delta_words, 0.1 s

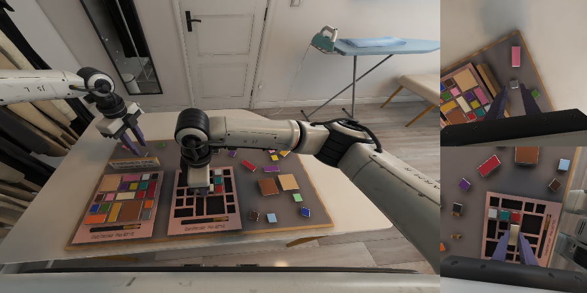R -52 451 206, 0 100 0, 8 0 -100, 24. L -311 438 362, 0 100 0, 23 0 97, 36. Base. Head 0 50. Camera 1303, 0 77 64, 100 0 0

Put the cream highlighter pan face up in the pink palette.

R right 0 close 7 L down 5 tipaway 0 B500500500
